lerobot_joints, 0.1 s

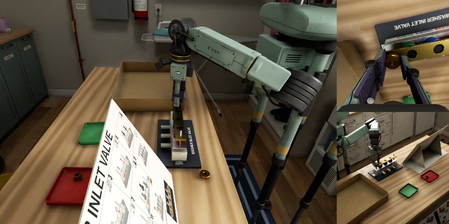R joints -85 107 64 117 62 104 -27, 574 140 1007, 1 0 -100, 22 98 0, 27. Torso joints 610. Base. Camera 638 844 1383, -4 -85 -52, -100 2 4
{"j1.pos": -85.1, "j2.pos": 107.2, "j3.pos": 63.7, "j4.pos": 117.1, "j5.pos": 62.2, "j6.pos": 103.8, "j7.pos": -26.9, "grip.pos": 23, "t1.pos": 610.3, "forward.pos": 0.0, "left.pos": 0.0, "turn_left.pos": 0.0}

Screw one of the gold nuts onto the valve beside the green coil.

{"j1.pos": -84.6, "j2.pos": 106.4, "j3.pos": 63.4, "j4.pos": 117.4, "j5.pos": 62.8, "j6.pos": 104.6, "j7.pos": 0.4, "grip.pos": 19, "t1.pos": 611.6, "forward.pos": -0.1, "left.pos": 0.0, "turn_left.pos": 0.0}
